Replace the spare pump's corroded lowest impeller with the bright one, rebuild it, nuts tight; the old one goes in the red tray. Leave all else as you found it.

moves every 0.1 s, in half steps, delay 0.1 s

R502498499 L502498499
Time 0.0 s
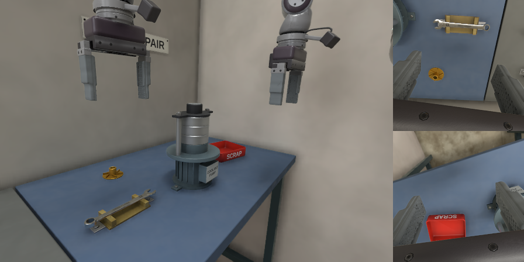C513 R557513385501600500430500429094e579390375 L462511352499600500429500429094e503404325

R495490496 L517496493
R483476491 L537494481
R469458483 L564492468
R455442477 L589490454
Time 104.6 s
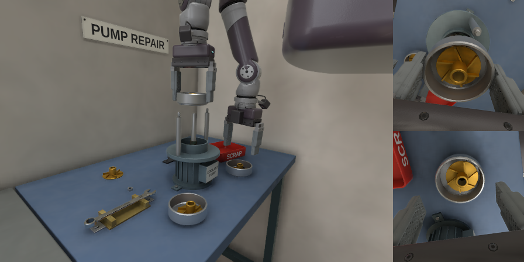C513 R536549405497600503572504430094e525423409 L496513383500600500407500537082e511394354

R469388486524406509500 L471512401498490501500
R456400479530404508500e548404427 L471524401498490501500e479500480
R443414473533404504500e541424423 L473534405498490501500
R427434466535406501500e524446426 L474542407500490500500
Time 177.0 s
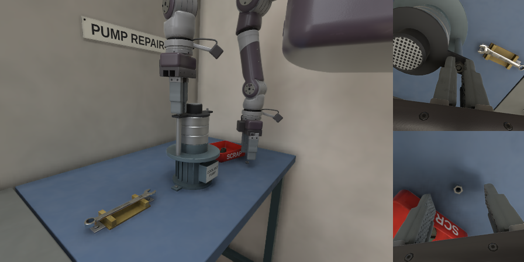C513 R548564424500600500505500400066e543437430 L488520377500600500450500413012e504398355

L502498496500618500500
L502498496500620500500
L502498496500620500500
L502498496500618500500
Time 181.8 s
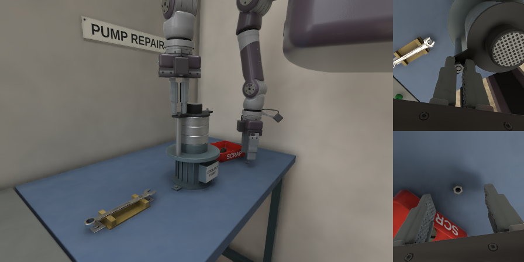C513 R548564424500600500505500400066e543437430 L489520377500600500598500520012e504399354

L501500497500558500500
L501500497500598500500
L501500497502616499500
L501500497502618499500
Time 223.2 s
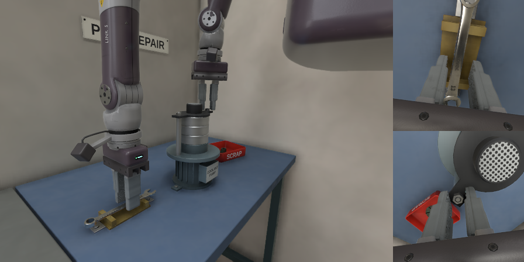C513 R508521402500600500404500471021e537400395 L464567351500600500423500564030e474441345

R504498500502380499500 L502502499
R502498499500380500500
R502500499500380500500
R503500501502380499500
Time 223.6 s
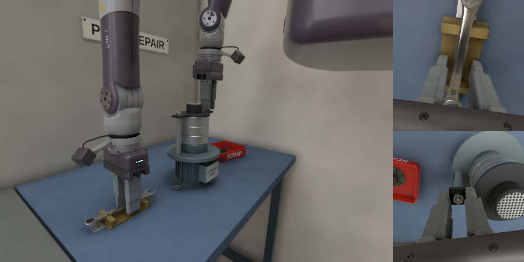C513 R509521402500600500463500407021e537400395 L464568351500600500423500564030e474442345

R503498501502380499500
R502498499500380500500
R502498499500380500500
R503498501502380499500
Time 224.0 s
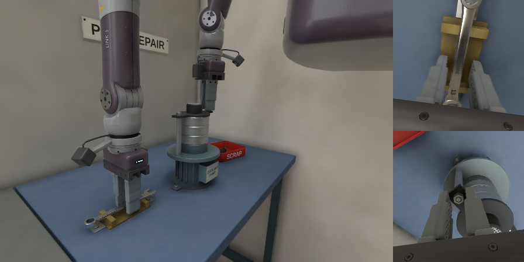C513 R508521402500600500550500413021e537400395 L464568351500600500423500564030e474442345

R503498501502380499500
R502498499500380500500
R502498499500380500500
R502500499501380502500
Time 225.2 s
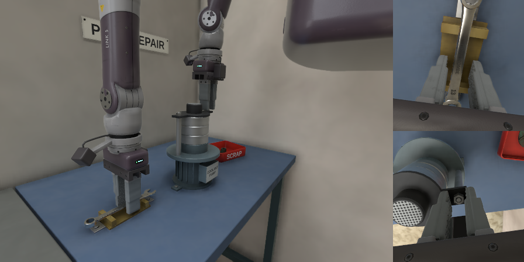C513 R508521402500600500558500581021e537400395 L464568351500600500423500564030e474442345

R503498501498518501500
R503498501500552500500
R503498501500588500500
R503498501500604500500
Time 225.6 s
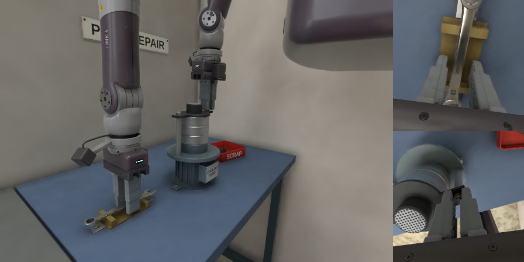C513 R508521402500600500578500562011e537400395 L464568351500600500423500564030e474442345

R503498501500608500500 L503498501
R503498501499608503500
R502498499499608503500
R502498499498606501500
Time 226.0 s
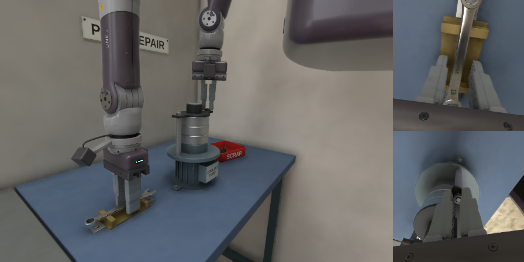C513 R509521402500600500599500487011e537400395 L464568351500600500423500564030e474442345

R502498499498606501500
R502498499499606503500
R502498499501608502500
R502498499501608502500
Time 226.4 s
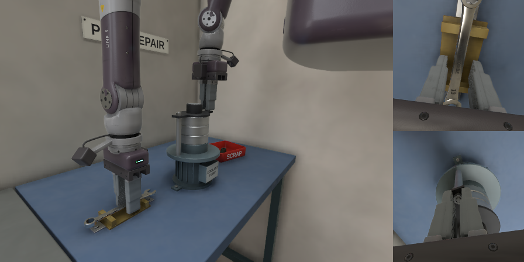C513 R509521402500600500560500420011e537400395 L464568351500600500423500564030e474442345

R502498499499606503500
R502498499499606503500
R503498501498608501500
R503498501498608501500
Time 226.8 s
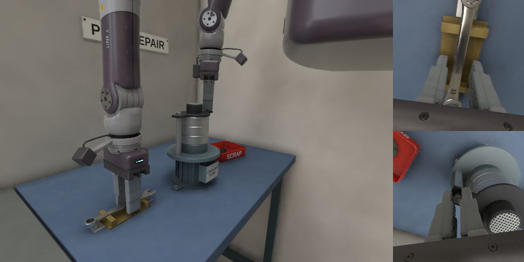C513 R509521402500600500485500401011e537400395 L464568351500600500423500564030e474442345

R503498501500608500500
R503498501500606500500
R503498501498606501500
R503498501498608501500
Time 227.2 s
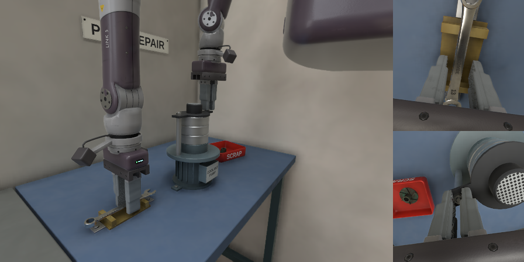C513 R509521402500600500418500442011e537400395 L464568351500600500423500564030e474442345

R503498501498608501500
R503498501499606503500
R503498501499606503500
R503498501499608503500
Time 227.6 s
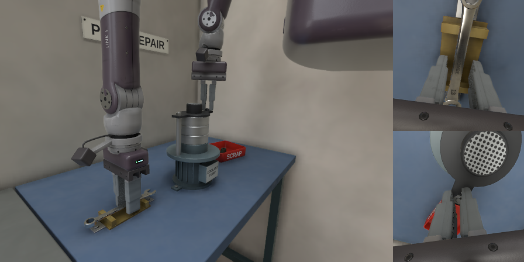C513 R509521402500600500402500519011e537400395 L464568351500600500423500564030e474442345

R503498501499606503500
R503498501499606503500
R503498501501608502500
R503498501501608502500
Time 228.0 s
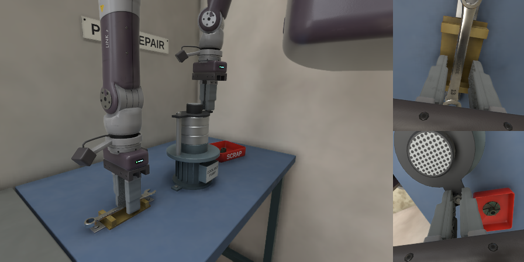C513 R508521402500600500445500583011e537400395 L464568351500600500423500564030e474442345

R503498501500600500500
R503498501501562502500
R503498501501524502500
hold
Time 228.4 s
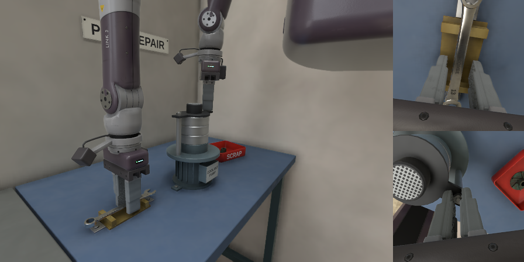C513 R508521402500600500499500600011e537400395 L464568351500600500423500564030e474442345

hold
R503498501500466500510
R503498501500430500509
R503498501502404499500
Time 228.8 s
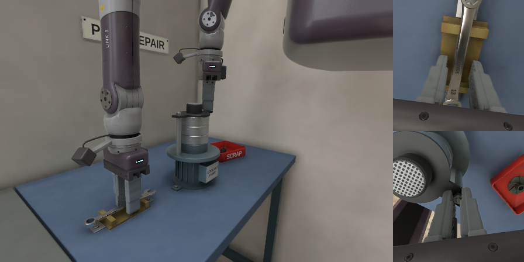C513 R509521402500600500483500599021e537400395 L464568351500600500423500564030e474442345

R502500499502388499500
R502500499500382500500
R502498499500380500500
R502498499500380500500
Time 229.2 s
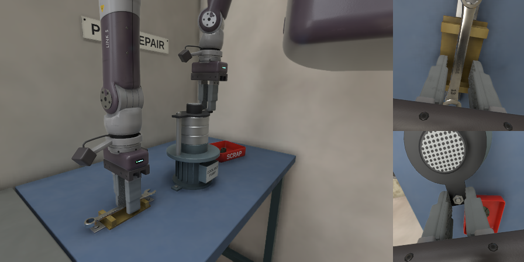C513 R508521402500600500416500554021e537400395 L464568351500600500423500564030e474442345

R503498501500380500500
R503498501500380500500
R502498499500388500500
R502498499500430500500
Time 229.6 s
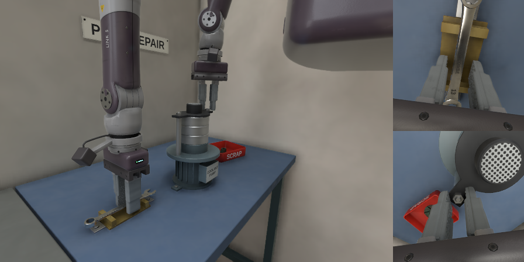C513 R508521402500600500405500469021e537400395 L464568351500600500423500564030e474442345

R503498501500474500500
hold
hold
R503500498501508502479
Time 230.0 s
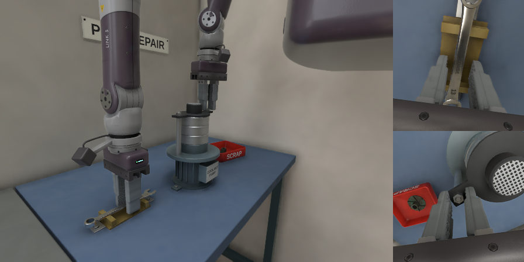C513 R508521402500600500414500449021e537400395 L464568351500600500423500564030e474442345

R503500498501520502500
R502498499500554500500
R502498499500590500500
R502498499500606500500
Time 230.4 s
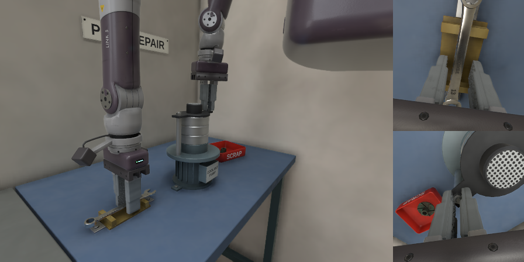C513 R509521402500600500403500475011e537400395 L464568351500600500423500564030e474442345

R502498499500478500500
hold
hold
hold
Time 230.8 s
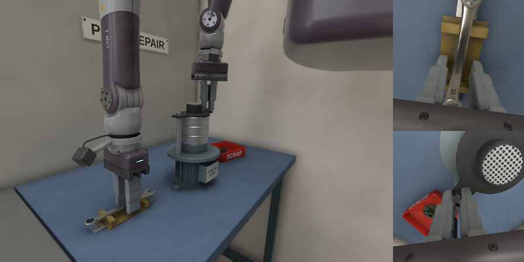C513 R509521402500600500403500477011e537400395 L464568351500600500423500564030e474442345

hold
R503498501500498500515 L502498499500500500470
hold
hold
hold
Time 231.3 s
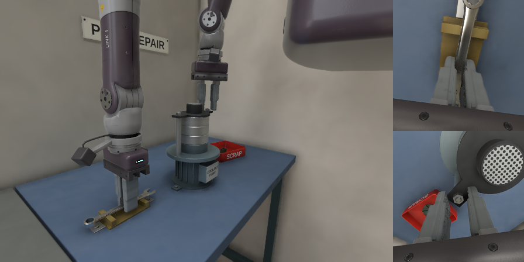C513 R509521402500600500403500476026e537400395 L464568351500600500423500564012e474442345

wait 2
R502478499 L503480501500498500500
R505456501 L503458501500494500500
R521446509500496500500 L507432500500476500500
R540450518500490500500 L516412500500456500500
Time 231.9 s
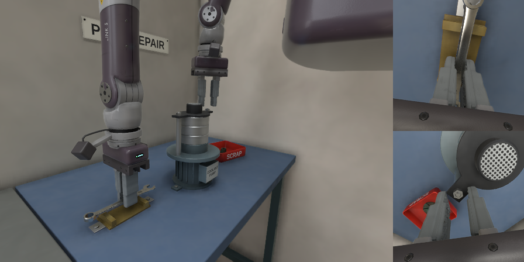C513 R509517402500600500403500475026e539396394 L464564351500600500422500562012e474438345

R569460536500482500500 L524398502500436500500
R594472552500476500500 L532394503499420498500
R610484559500470500500 L537392504499412498500e547402489
R615494561501466497500 L539394503499412498500
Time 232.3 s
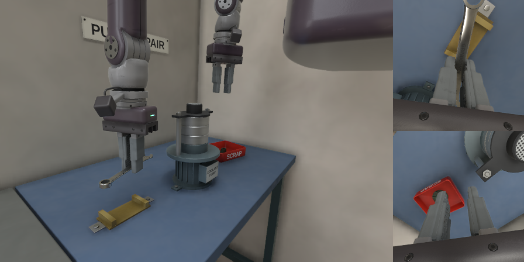C513 R522508409499600500407499464026e551387398 L468544351499600501402499522012e479418344

R618500561501464497500 L541400504499420498500
R617504560501462497500 L540408502499432498500
R615508561502464499500 L533426502499452498500
R617512560503466498500 L523448500499472498500
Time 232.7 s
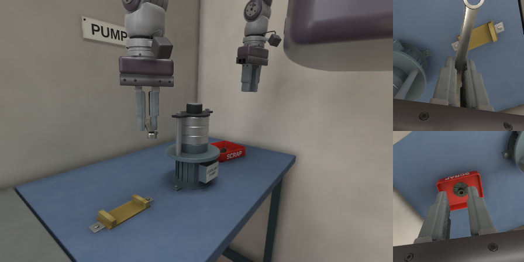C513 R546508422499600499420498441026e564384407 L476523352499600500407499464012e492398340

R615514561502468496500 L513474499499486498500
R611516556501472497500
R589514546501482497500
R565510532502490496500
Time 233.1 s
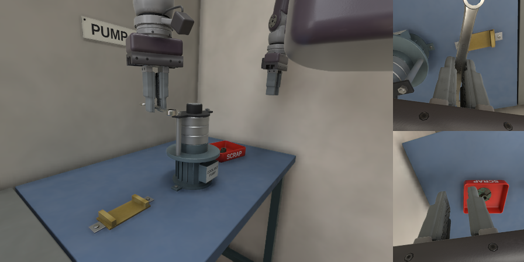C513 R569510435498600498436498423026e578386418 L479516352500600500412500452012e496393339

R537504516502494496500
L501498497
hold
hold
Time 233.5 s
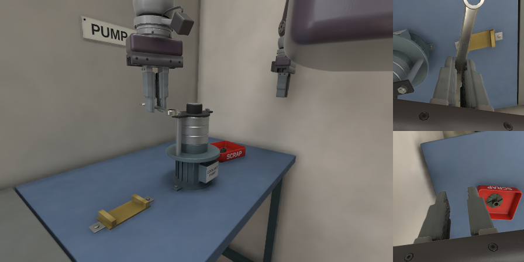C513 R578512439499600499440499420026e583387421 L479516352500600500412500452012e496393339

hold
hold
R501500497 L501498497
L500500496
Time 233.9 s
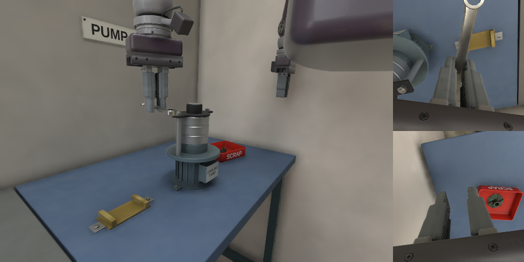C513 R578512439500600499440499420026e583387421 L479516352500600500412500452012e496393339

hold
L501498497
hold
L504498500
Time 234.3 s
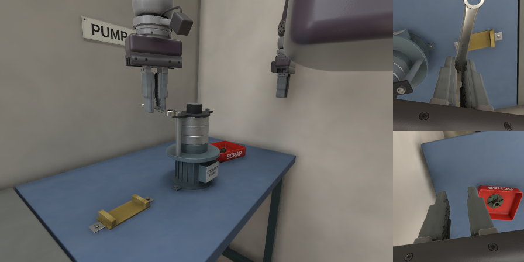C513 R578512439500600499440499420026e583387422 L479516352500600500412500452012e496393339

L524502505
L548506512
L571512519
L585514523
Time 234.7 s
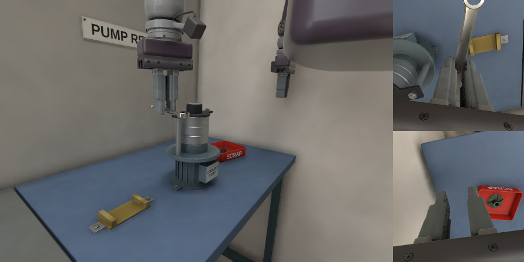C513 R578512439500600499440499420026e583387422 L486517354500600500412500452012e498393341

L578512520
L559510515
Re501500502 L531510510e524510509
L507508505500498500500
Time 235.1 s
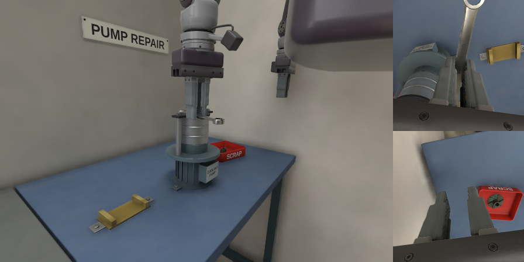C513 R578512440500600499440499420026e583387422 L500520358500600500412500452012e506394348

L496504505
L495502503
L495502503
L494500506
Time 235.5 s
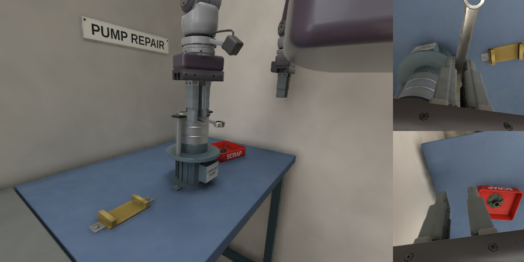C513 R578512439500600499440499420026e583387422 L500522360500600500413500451012e507396349

L496498505
L496498505
L493498508
L492500509
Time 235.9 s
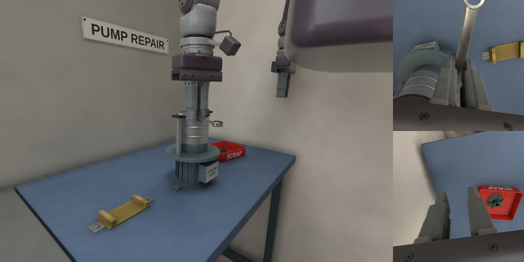C513 R578512439500600499440499420026e583387422 L499522361500600499412500452012e507396349

L491500508
hold
L499498498
hold
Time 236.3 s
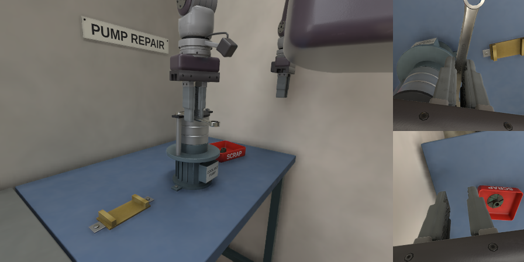C513 R578512440500600499440499420026e583387422 L498522362500600500412500452012e507397350

hold
hold
L500498496
L499498494
hold
